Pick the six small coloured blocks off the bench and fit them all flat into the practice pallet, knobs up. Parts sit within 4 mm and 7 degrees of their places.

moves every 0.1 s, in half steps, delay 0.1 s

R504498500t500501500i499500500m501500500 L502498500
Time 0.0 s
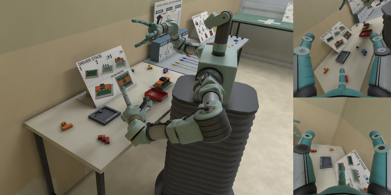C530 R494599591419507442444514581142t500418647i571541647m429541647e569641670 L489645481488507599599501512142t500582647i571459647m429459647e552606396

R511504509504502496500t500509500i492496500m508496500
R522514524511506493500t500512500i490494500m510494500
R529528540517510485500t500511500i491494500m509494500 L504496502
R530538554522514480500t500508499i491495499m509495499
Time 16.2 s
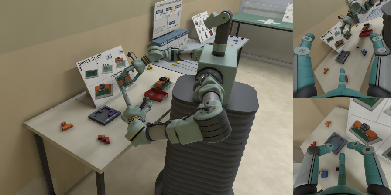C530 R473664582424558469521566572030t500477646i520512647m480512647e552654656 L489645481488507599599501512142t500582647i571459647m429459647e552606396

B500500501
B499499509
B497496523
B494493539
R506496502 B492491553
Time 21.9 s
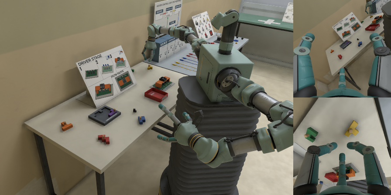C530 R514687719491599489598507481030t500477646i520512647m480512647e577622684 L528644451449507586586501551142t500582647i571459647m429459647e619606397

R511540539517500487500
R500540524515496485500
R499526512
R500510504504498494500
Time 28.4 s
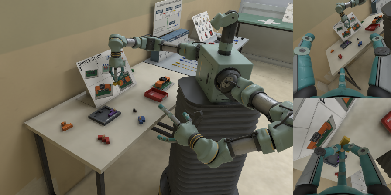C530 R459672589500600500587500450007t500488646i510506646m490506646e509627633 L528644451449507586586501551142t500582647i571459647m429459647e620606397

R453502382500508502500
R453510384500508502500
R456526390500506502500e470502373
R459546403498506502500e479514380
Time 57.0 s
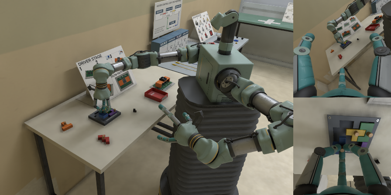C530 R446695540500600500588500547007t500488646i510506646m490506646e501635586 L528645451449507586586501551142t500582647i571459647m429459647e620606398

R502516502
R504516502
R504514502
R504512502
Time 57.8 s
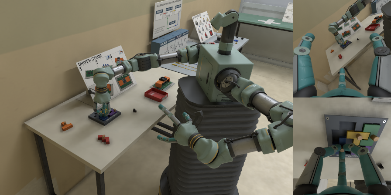C530 R446701540500600500588500547007t500488646i510506646m490506646e501639585 L528645451449507586586501551142t500582647i571459647m429459647e620606398

hold
R502498502
hold
hold
R504496502t500504498i494497496m505496497
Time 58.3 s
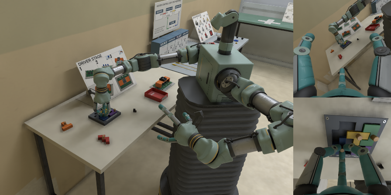C530 R446701540500600500588500547007t500489646i510506646m490506646e501639585 L528645451449507586586501551142t500582647i571459647m429459647e620606398

R504494502t500501499i498499499m502499499
R504492502t500499500i501500500m499500500
R502490502t500498500i502501500m498501500
R502482502t500497500i503502500m497502500
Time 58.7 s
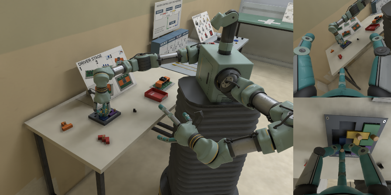C530 R446701540500600500588500547009t500487646i511506646m489506646e501638585 L528645451449507586586501551142t500582647i571459647m429459647e620606398

R504470502t500496500i504502500m496502500
R504446504498500504500t500492500i508505500m493504500
R506424504493500508500t500493500m494504500
R508412507485500519500
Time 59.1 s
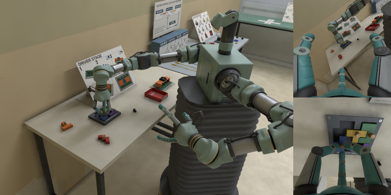C530 R446696540499600500588501547018t500483646i515508646m485508646e501636586 L528645451449507586586501551142t500582647i571459647m429459647e620606398

R511412509478500528500e501496592
R519412515471500536500t500499500e510514611
R527410518469500542500
R538414527467500544500m499500500
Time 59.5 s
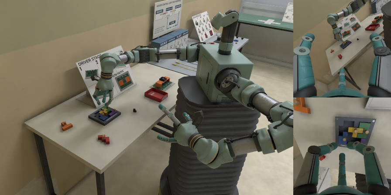C530 R448680541483598488586520546029t500478646i520512646m481511646e501634603 L528644451449507586586501551142t500582647i571459647m429459647e620606398

R552424534466500546500
R565444543464500545500
R576468550464500545500
R580490552467500542500
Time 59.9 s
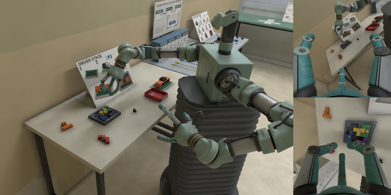C530 R455666546456584468575554538030t500477646i520512646m480511646e507640626 L528645451449507586586501551142t500582647i571459647m429459647e620606398

R574498550471498538500
R561500539478498530500
R544500529484498521500
R527500516489500513500
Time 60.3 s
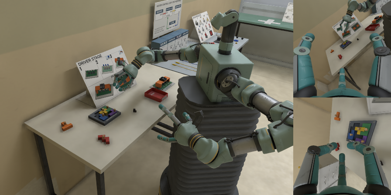C530 R468664555438563454559577525030t500477646i520512646m480511646e522653645 L528644451449507586586501551142t500582647i571459647m429459647e620606397

hold
hold
hold
hold
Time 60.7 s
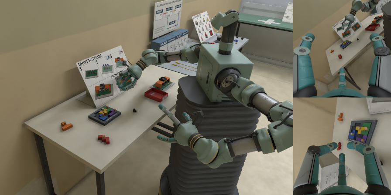C530 R471664556434557451554581521030t500477646i520512646m480511646e526657649 L528645451449507586586501551142t500582647i571459647m429459647e619606397

hold
B503503503
B510510511
B520520521
B529530531
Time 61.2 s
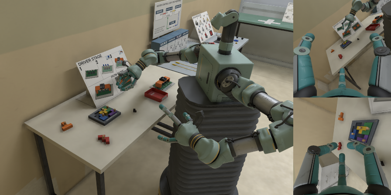C530 R470664554435557450554581522030t500477646i520512646m480511646e523656646 L528644449448507585586502552142t500582647i571459647m429459647e620606396

B536539539
B540544545
B542546547
B542546547
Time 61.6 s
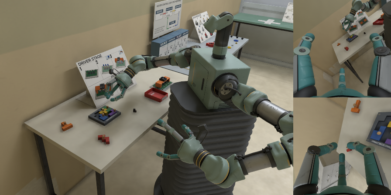C530 R456664521441557443552581528030t500477646i520512646m480511646e500657619 L525645423439507579579501561142t500582647i571459647m429459647e623607381

B539543543
B534537538
B527529530
B518519520
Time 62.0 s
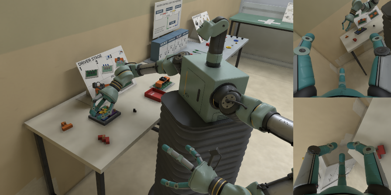C530 R446664482449557436548581534030t500477646i520512646m480511646e477656586 L527645394430507571571501570142t500582647i571459647m429459647e629606365

B508508509
hold
hold
hold
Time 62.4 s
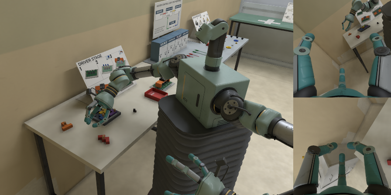C530 R444664471451557434546581536030t500477646i520512646m480511646e471656576 L528645386427507568569501573142t500582647i571459647m429459647e632606361

hold
hold
hold
hold
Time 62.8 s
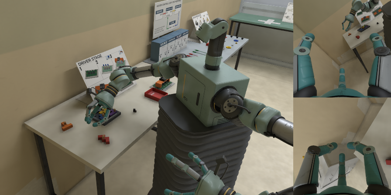C530 R444664471451557434546581536030t500477646i520512646m480511646e471656575 L528645386427507568569501573142t500582647i571459647m429459647e631606361

hold
hold
hold
hold
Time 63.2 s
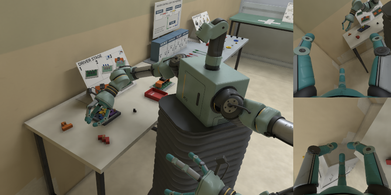C530 R444664472451557434546581536030t500477646i520512646m480511646e471656576 L528644386427507568569501573142t500582647i571459647m429459647e631606361

R502500506499506492500
R503504514499512482500
R505510518498520470500
R506520521499526460500
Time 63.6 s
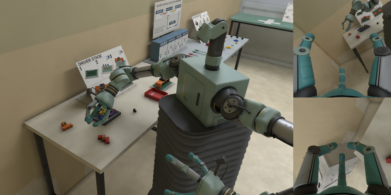C530 R444665472451559436551579534030t500477646i520512646m480511646e471656575 L528645386427507568569501573142t500582647i571459647m429459647e631606361

R506530523500536450500
R508540525500546442500
R510544527503554440500
R512544529505558440500e485484481
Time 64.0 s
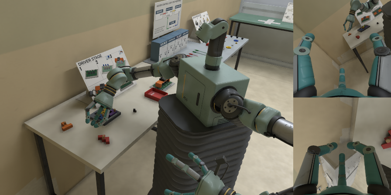C530 R445670476459573445578559519030t500477646i520512646m480511646e470656573 L528645386427507568569501573142t500582647i571459647m429459647e631606361

R514542531506562442500e483470485
R513540535510564445500e483464489
R515538535512568447500e483466485
R515538535516568451500e485476483
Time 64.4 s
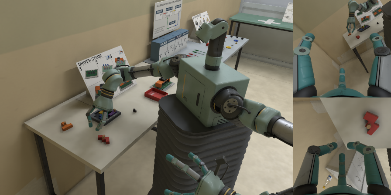C530 R448679482471588463596526486030t500477646i520512646m480511646e467652570 L528644386427507568569501573142t500582647i571459647m429459647e631606361

R516536533517570455500e485476481
R516536533519568461500e488482477
R514532531521562467500e490488479
R514532527520554473500e491490481
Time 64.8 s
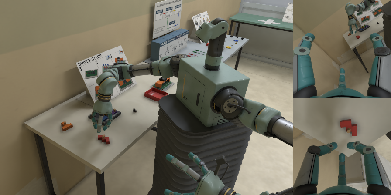C530 R451687489486597482584502446030t500477646i520512646m480511646e465648567 L528645386427507568569501573142t500582647i571459647m429459647e631606361

R511528519518544479500e491490481
R507526515513534485500
R503524508511524491500
R502520504508516495500
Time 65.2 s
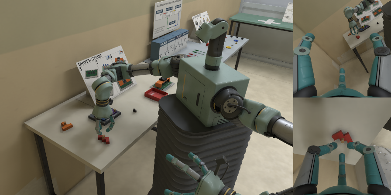C530 R453693493498600496564499423030t500477646i520512646m480511646e464646564 L528645386427507568569501573142t500582647i571459647m429459647e631606361

R502512500
hold
hold
hold
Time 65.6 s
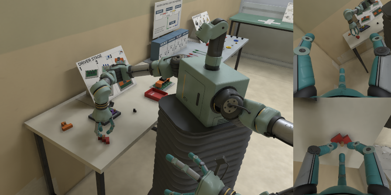C530 R453696493500600500558500419030t500477646i520512646m480511646e463648562 L528645386427507568569501573142t500582647i571459647m429459647e631606361

R502514502
R502530502
R502534502
R502524502
R500512502
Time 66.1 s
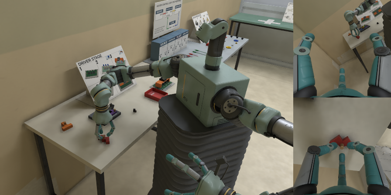C530 R453700493500600500558500419030t500477646i520512646m480511646e464650562 L528645386427507568569501573142t500582647i571459647m429459647e631606361

hold
hold
hold
Rt500503500i497498500m503499500
Rt500511500i490494500m510495500
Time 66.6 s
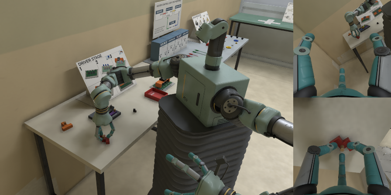C530 R453702493500600500558500419030t500477646i520512646m480511646e465651562 L528645386427507568569501573142t500582647i571459647m429459647e631606361

Rt500511500
R502498504t500501499i497499499m502499499
Rt500505498i493496497m507496497
Rt500501500i499499500m501499500
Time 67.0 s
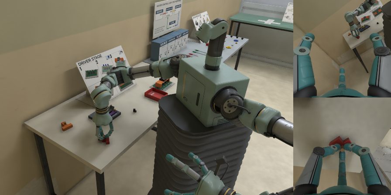C530 R453702493500600500558500419013t500485646i512507646m487507646e465651562 L528645386427507568569501573142t500582647i571459647m429459647e631606361

Rt500505499i495497498m505497498
Rt500506498i493496497m507496497
R502496502
R502482502
